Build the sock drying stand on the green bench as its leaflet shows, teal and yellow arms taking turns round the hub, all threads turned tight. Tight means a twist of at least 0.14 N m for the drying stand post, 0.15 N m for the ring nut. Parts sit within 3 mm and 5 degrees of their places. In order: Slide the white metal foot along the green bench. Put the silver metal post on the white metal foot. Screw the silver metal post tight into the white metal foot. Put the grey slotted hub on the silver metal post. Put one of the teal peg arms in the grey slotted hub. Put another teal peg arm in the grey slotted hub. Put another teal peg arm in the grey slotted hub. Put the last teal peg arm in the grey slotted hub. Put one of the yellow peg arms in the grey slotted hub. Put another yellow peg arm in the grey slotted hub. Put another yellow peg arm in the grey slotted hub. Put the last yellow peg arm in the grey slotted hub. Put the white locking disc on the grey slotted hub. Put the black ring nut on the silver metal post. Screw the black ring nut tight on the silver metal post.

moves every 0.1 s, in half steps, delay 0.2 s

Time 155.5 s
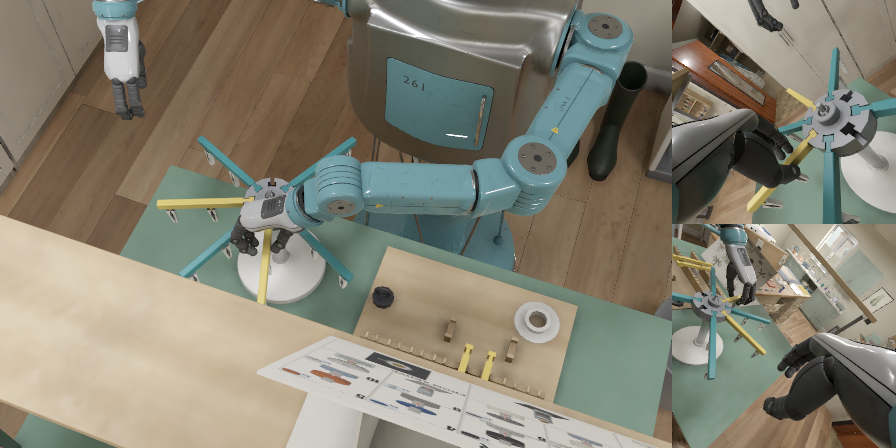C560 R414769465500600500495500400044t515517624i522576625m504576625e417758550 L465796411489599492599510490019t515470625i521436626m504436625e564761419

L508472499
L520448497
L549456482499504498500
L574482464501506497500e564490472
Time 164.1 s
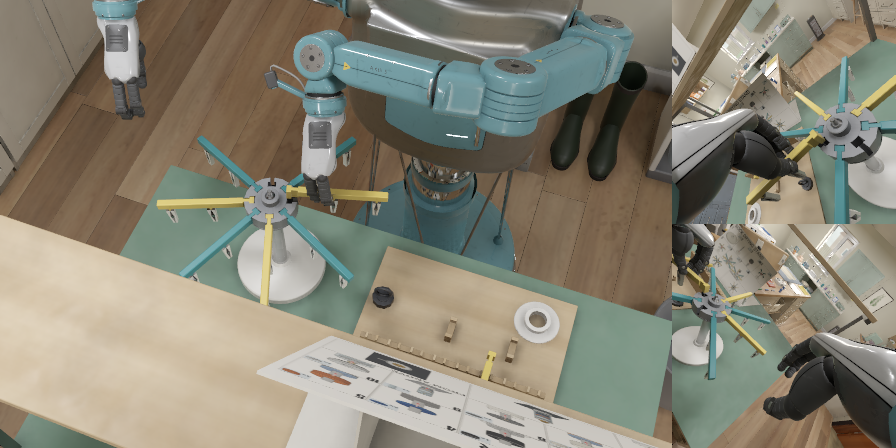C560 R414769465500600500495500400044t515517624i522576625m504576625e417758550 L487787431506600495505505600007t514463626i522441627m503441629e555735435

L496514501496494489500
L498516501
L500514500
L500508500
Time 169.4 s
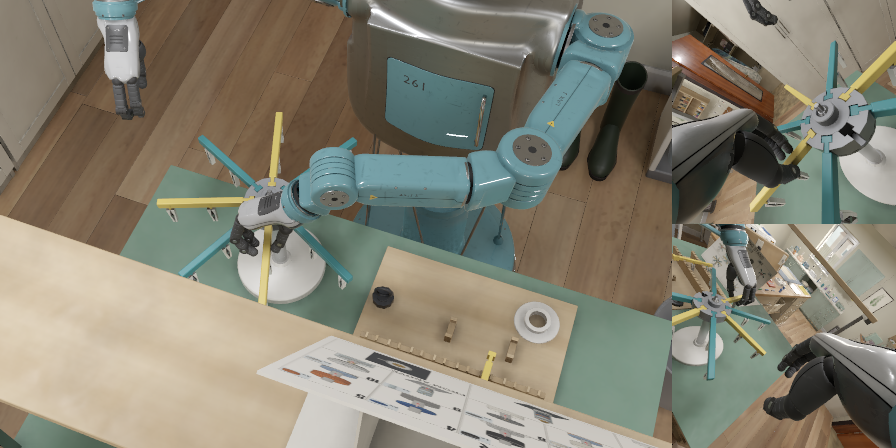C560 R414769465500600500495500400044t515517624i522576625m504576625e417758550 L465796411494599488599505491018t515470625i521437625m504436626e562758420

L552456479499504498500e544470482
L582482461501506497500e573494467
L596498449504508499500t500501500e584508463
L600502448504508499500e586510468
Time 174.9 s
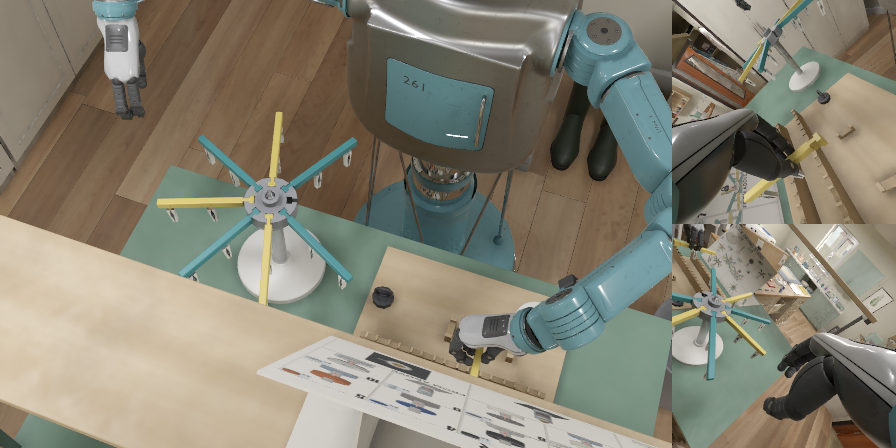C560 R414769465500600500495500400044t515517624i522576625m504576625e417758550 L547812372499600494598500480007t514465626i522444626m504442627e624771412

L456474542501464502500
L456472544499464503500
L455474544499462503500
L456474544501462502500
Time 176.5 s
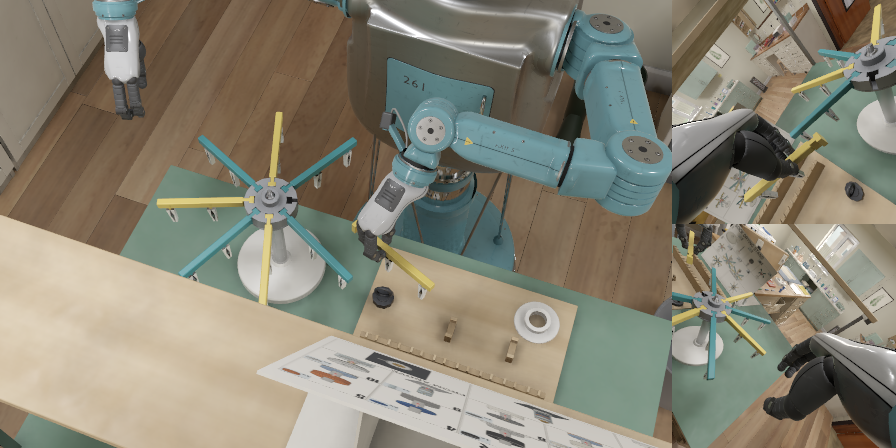C560 R414769465500600500495500400044t515517624i522576625m504576625e417758550 L509789409503600493563503578007t514465626i522444626m504442627e594748412

L455472544501464502500
L456474544499464503500e422468542
L456474544498464501500e425454556
L456474542498464501500e428444569
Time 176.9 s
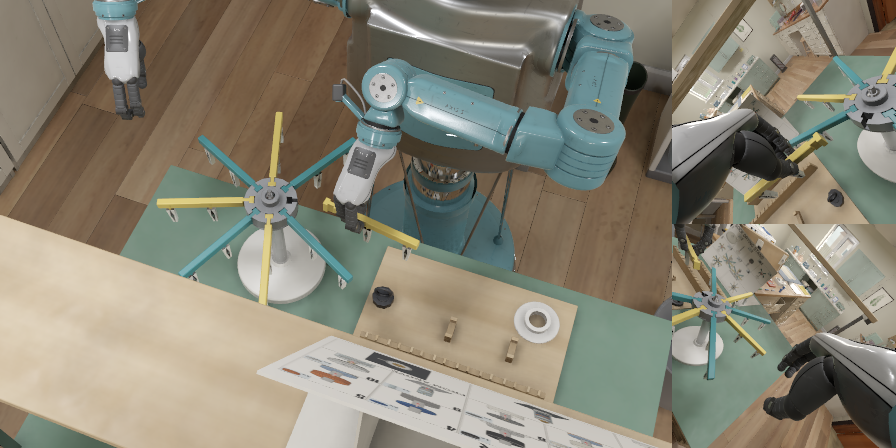C560 R414769465500600500495500400044t515517624i522576625m504576625e417758550 L500783418504600494540504592007t514465626i522444626m504442627e577740418

L458478541498464501500e432458570
L465498532498472501500e444486550
L477524524501480502500
L489546510
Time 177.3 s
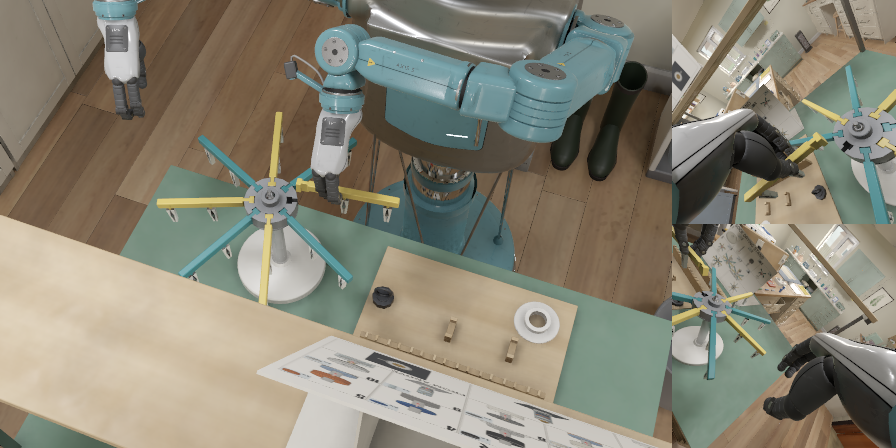C560 R414769465500600500495500400044t515517624i522576625m504576625e417758550 L491778428505600494513505599007t514465626i522444626m504442627e561731432

L497550503
L498532501500500500500
hold
L500502500
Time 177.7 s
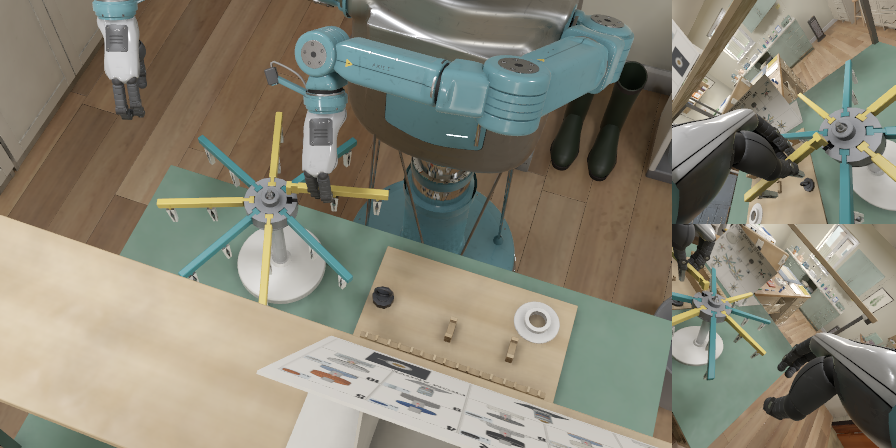C560 R414769465500600500495500400044t515517624i522576625m504576625e417758550 L488786431505600495504505600007t514465626i522444626m504442627e555734434

hold
hold
L499506498501492497500
L499514498502486495500
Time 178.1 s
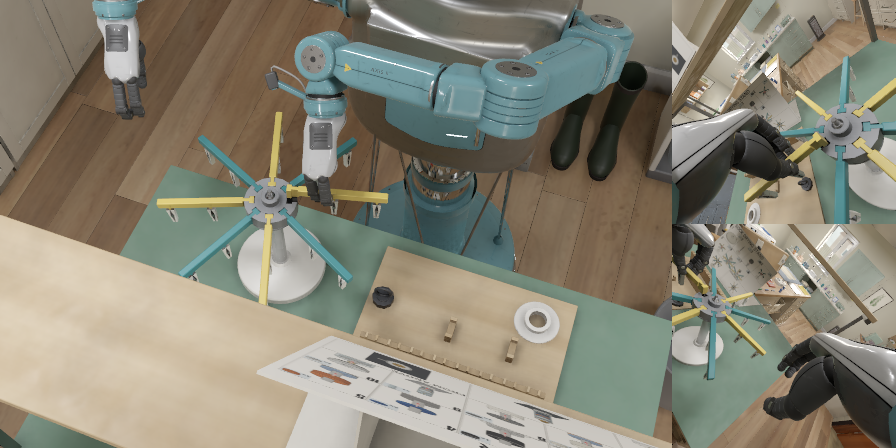C560 R414769465500600500495500400044t515517624i522576625m504576625e417758550 L488787431505600495504505600007t514465626i522444626m504442627e555735434

L497518499503490497500
L499514498
L502508499
hold
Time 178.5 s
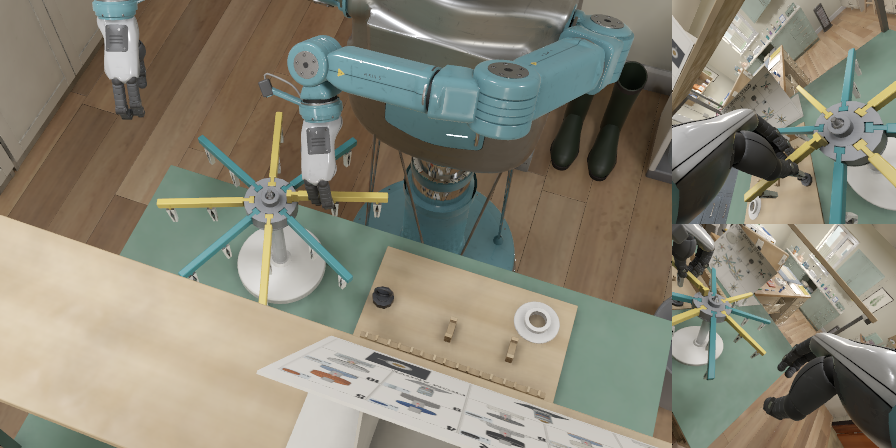C560 R414769465500600500495500400044t515517624i522576625m504576625e417758550 L487790431507600497498503600007t514465626i522444626m504442627e553737435

hold
L500500500
hold
L500508500501500497500
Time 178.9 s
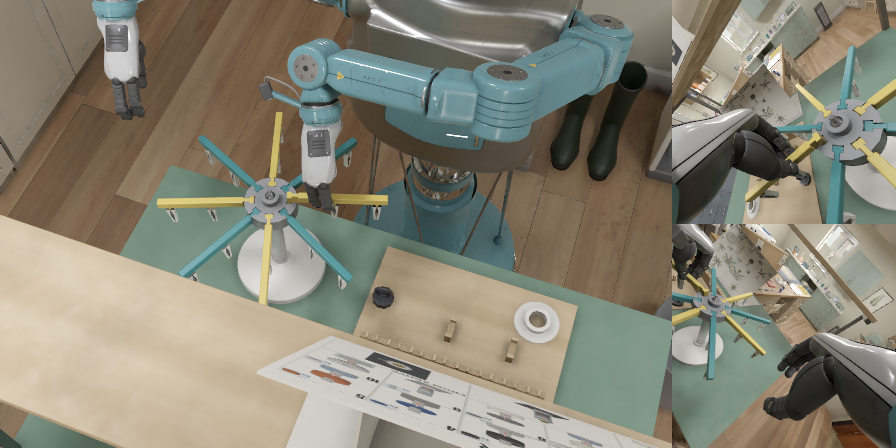C560 R414769465500600500495500400044t515517624i522576625m504576625e417758550 L487791430507600497497503600007t514465626i522444626m504442628e553738435

L498518501503500497500
L498524501503500497500
L499520498503500497500
L499512498
hold
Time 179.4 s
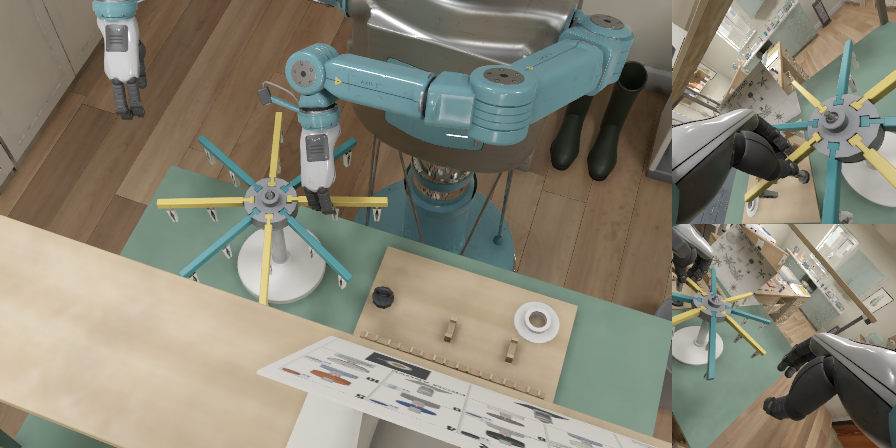C560 R414769465500600500495500400044t515517624i522576625m504576625e417758550 L487794431509600499498502600007t514465626i522444626m504442628e552739434

hold
hold
Lt499497499i500503499m500503499
Lt499500500i500501500m500501500
Lt500501500i500499500m500499500
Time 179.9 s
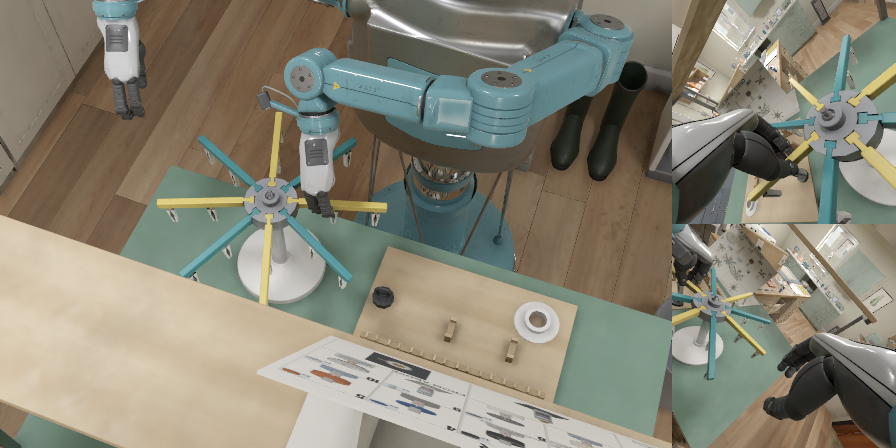C560 R414769465500600500495500400044t515517624i522576625m504576625e417758550 L487795430510600499498501600007t514466626i522444626m504442628e551740434

Lt500501500i500498500m500498500
Lt500501500i500497500m500497500
Lt500502500i500497500m500497500
Lt501505499i500493500m500494499
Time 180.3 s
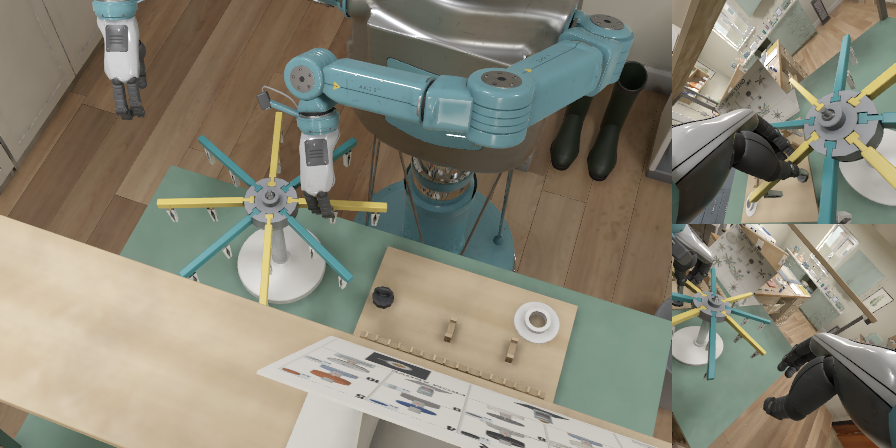C560 R414769465500600500495500400044t515517624i522576625m504576625e417758550 L487796430510600499498501600011t514468626i522443626m504441628e551740434

Lt501509498i499489499m500491498
Lt501512498i499485499m500487498
Lt501515499i500483499m500485499
Lt501515500i500485500m500485500
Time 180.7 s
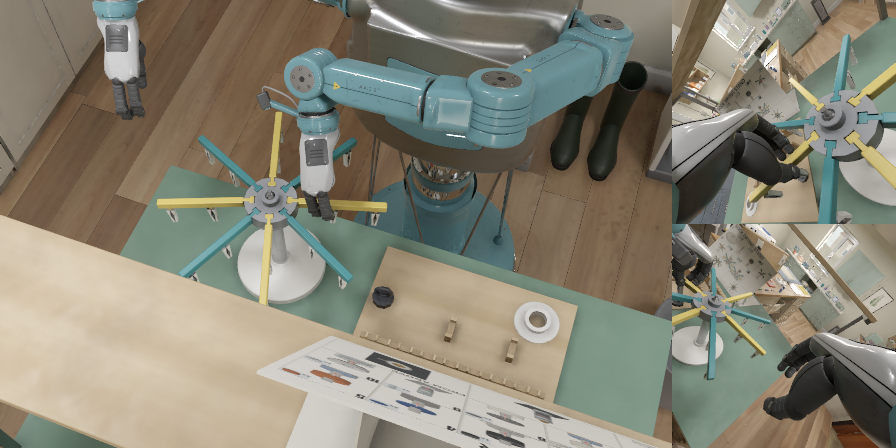C560 R414769465500600500495500400044t515517624i522576625m504576625e417758550 L487796430510599499498501600021t514472625i522436626m504435627e551740434

Lt501510500m500490500
Lt500505500m500495499
hold
hold
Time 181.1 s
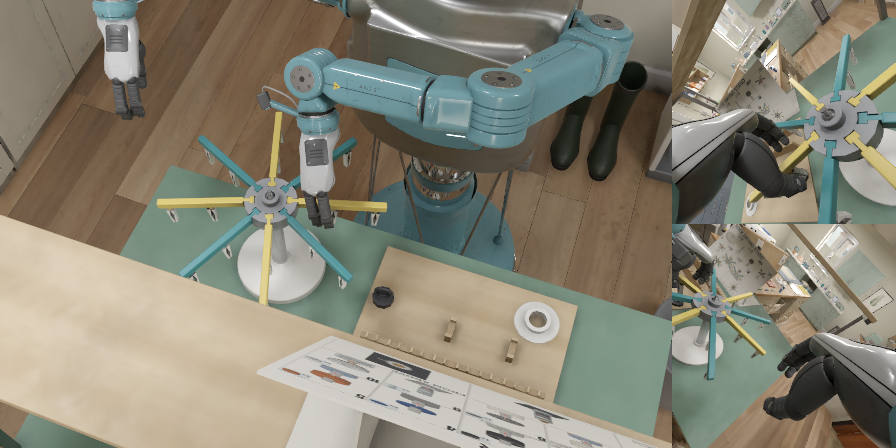C560 R414769465500600500495500400044t515517624i522576625m504576625e417758550 L487796430510599499498501600055t515488625i521418626m504418626e551740434

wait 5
L502486499
L506458498500498500500
L528450490501492502500e524468495
L564470478499486503500e554470472
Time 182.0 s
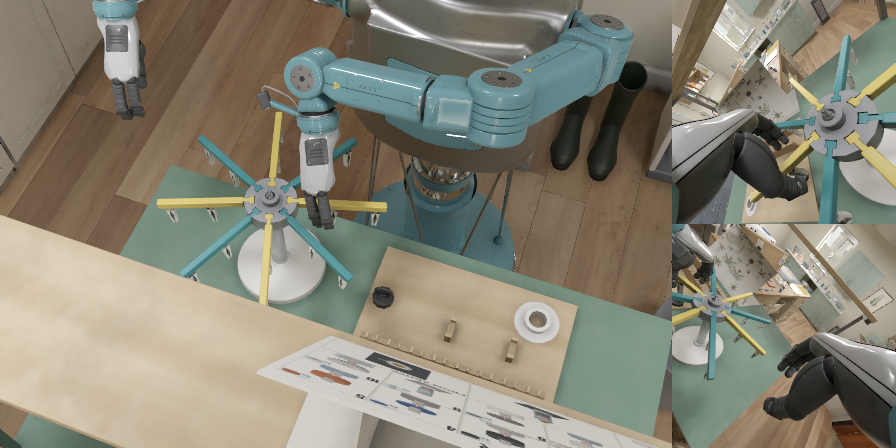C560 R414769465500600500495500400044t515517624i522576625m504576625e417758550 L488793430510600499497501600058t515490625i521417626m504417625e552739435

L593490470499480503500e573482454
L603498466501478502500e581476459
L603504468501478502500e584454480
L603510468498478501500e582456487
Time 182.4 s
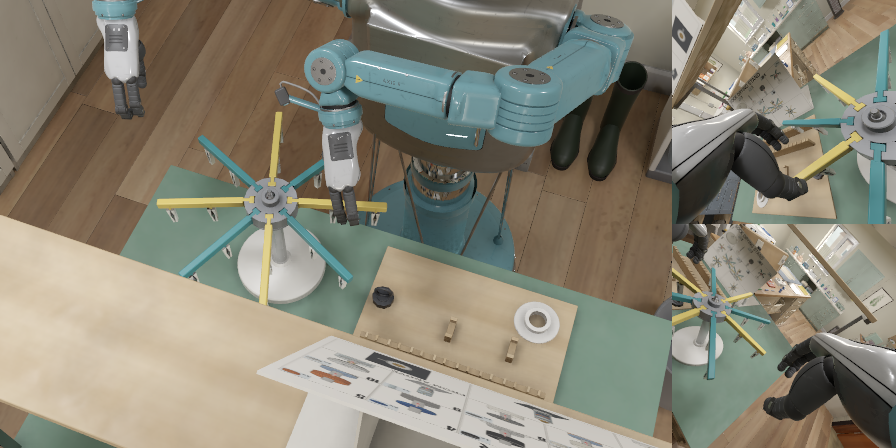C560 R414769465500600500495500400044t515517624i522576625m504576625e417758550 L499788426508600500488501599058t515490625i521417626m504417625e562734429

L602520469500478500500e580478481
L598532470501476502500e575498477
L593542470501476502500e567494486
L590552471498478501500e561502486
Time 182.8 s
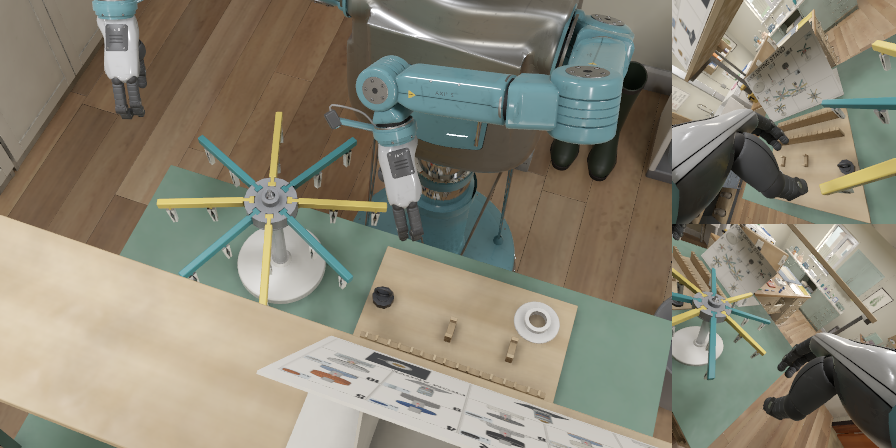C560 R414769466500600500495500400044t515517624i522576625m504576625e417758550 L524791419506600501470501596058t515490625i521417626m504417625e584727423

L587558474498478501500e555516482
L582564474500478500500e554528478
L580566475501478502500e554530480
L580566475499478503500
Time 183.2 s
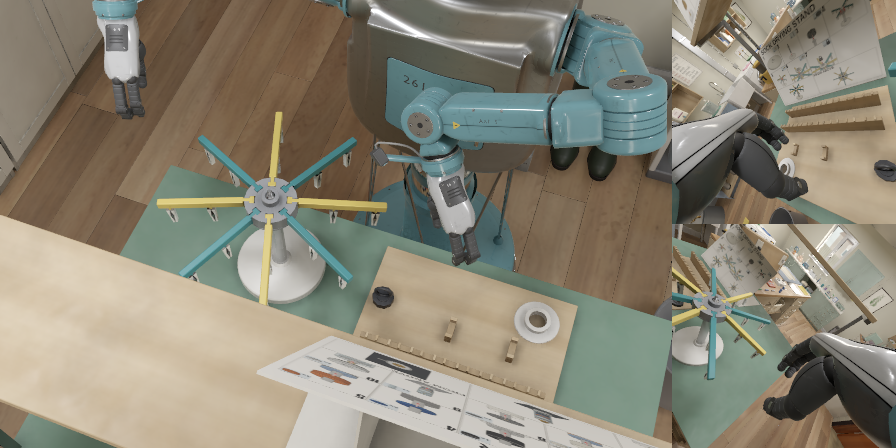C560 R414769466500600500495500400044t515517624i522576625m504576625e417758550 L540801413504600500457501590058t515490625i521417626m504417625e594728420

L583564476498480501500e561548480
L583566476498480501500
L582566474499478503500
L580564475499478503500
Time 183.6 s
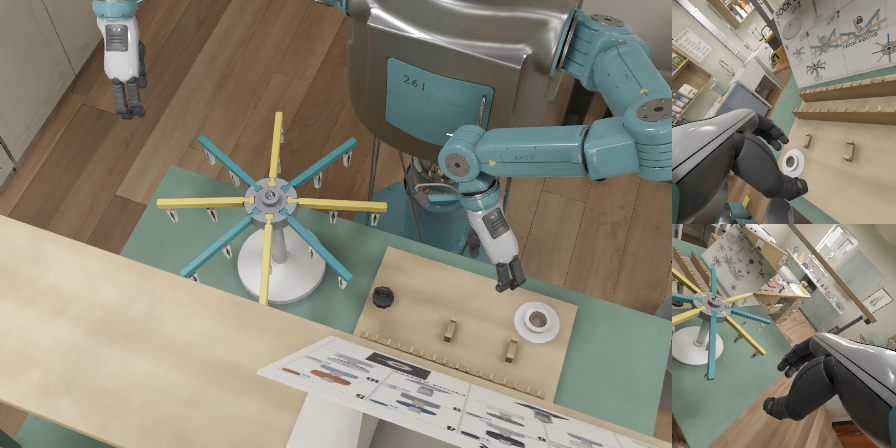C560 R414769466500600500495500400044t515517624i522576625m504576625e417758550 L558815408503600501443501582058t515490625i521417626m504417625e606737416

L575564479499480503500e561550499
Re499500498 L565566480498484501500e557562498
L548564485498488501500e544568499
L524558491e522554496
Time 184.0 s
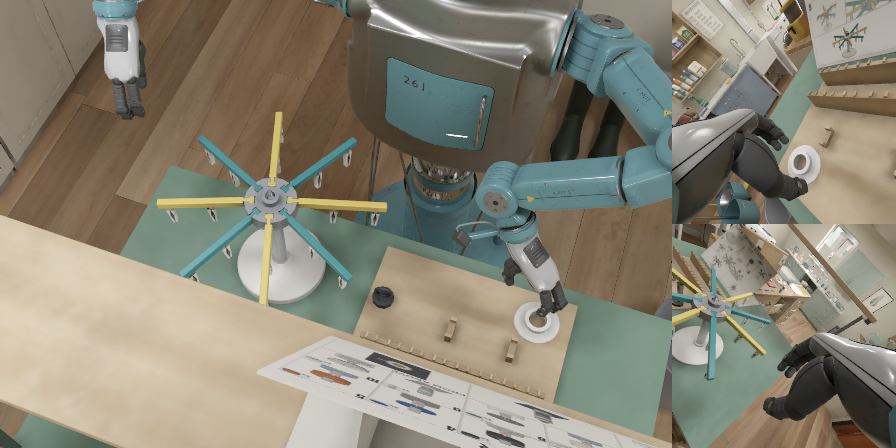C560 R414769466500600500495500400044t515517624i522576625m504576625e417758550 L576831402500600501430500571058t515490625i521417626m504417625e623751414

L508542499500498500500e500536496
hold
L500502500
L500500500
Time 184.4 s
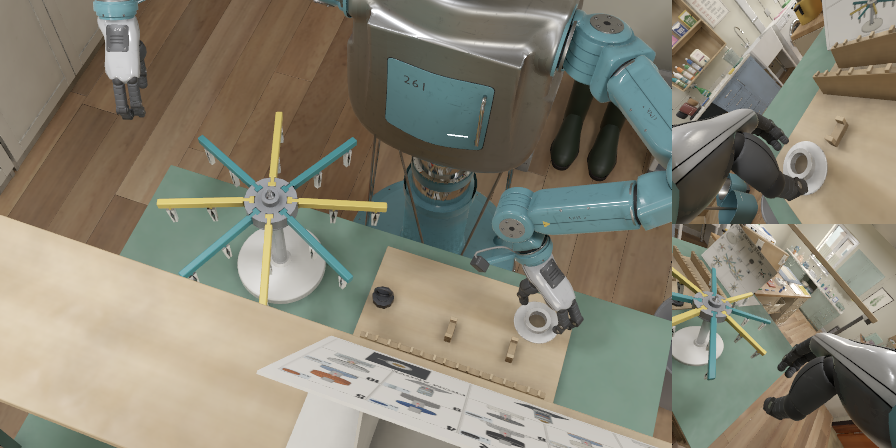C560 R414769465500600500495500400044t515517624i522576625m504576625e417758550 L581841400500600500427500568058t515490625i521417626m504417625e626759414

hold
L500506500
L500514500
L498518501e501520497
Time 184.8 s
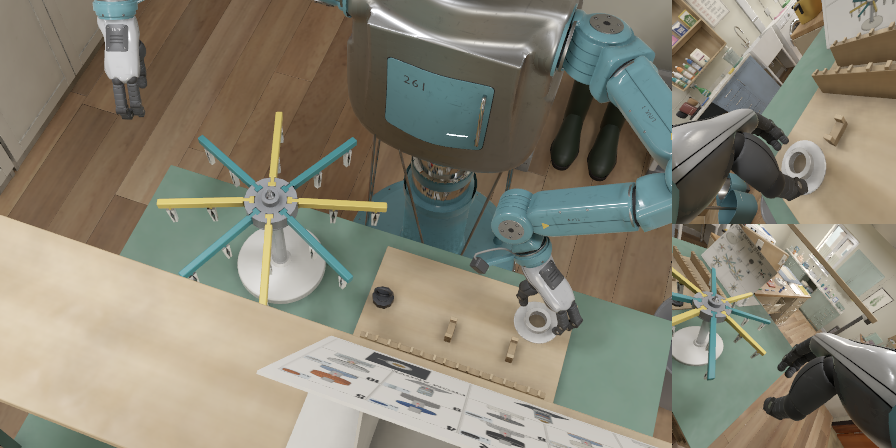C560 R414769465500600500495500400044t515517624i522576625m504576625e417758550 L581841400500600500427500568058t515490625i521417626m504417625e626759413

L498518501498498501500e499528498
L500514500e502522499
hold
hold
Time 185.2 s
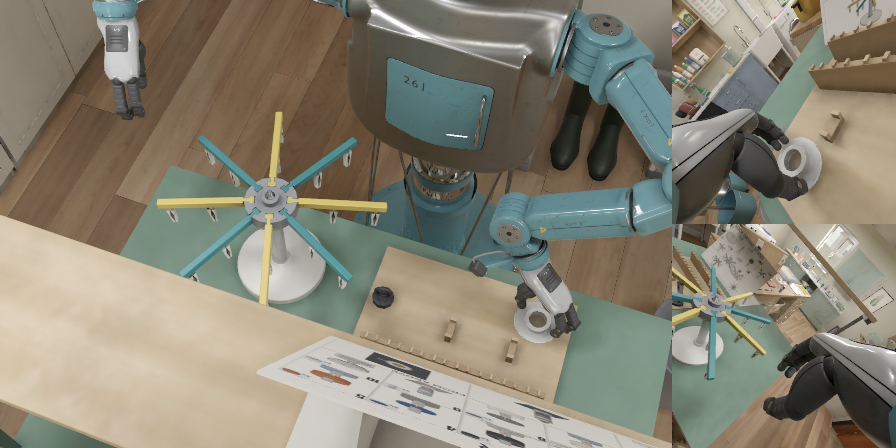C560 R414769465500600500495500400044t515517624i522576625m504576625e417758550 L581845400500600500426500568058t515490625i521417626m504417625e625763413

hold
Lt500493500i500505500m500505501
Lt500487500i500511500m500511501
Li500512500m500512500
L500502500t500496499i500502499m500501499
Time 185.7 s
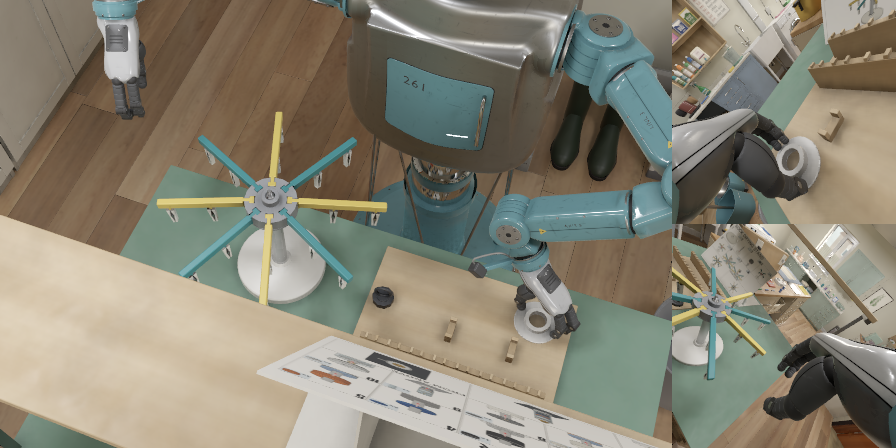C560 R414769465500600500495500400044t515517624i522576625m504576625e417758550 L581845400500600499426500567057t515489625i521417626m504417625e626764413

Lt501494499i500502499m500498499
Lt501489498i500506499m500500499
Li500508499m500504499
Lt501489499i499510499m500505500
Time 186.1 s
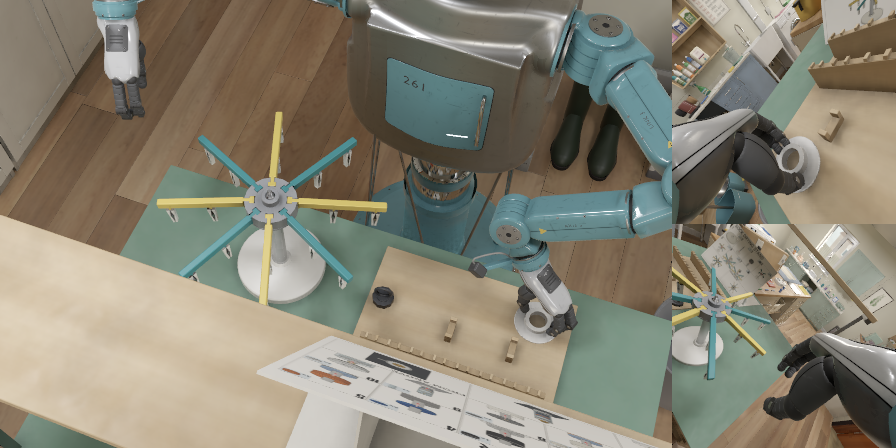C560 R414769465500600500495500400044t515517624i522576625m504576625e417758550 L581845400500600500426500568043t515482624i521424625m504424625e626764413

Lt501489498
Lt501487498i499511499
Lt501485497i500511498m500503499
hold
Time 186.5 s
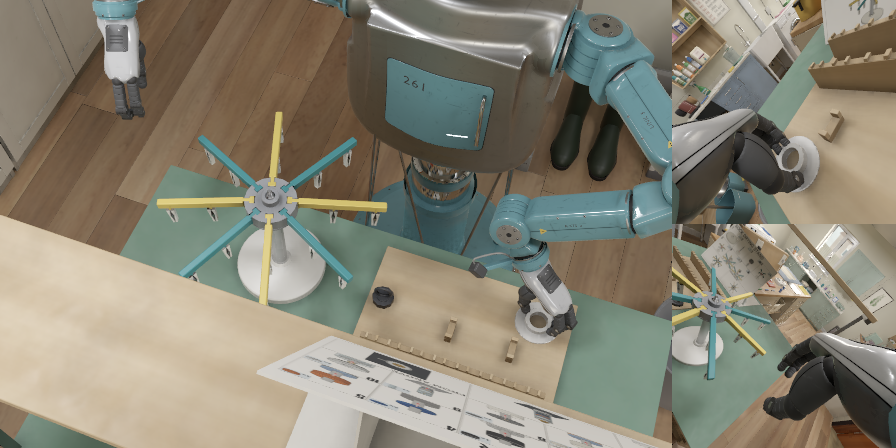C560 R414769465500600500495500400044t515517624i522576625m504576625e417758550 L581845400500600499426500567039t515480624i522425626m504427625e626764413

Lt501483497i500513498m500504499
hold
Lt501481496i499514497m501505499
L498484501
L496450501502502499500
L482424504500510500500
L457418511500520500500
L436424517500530500500e466452495
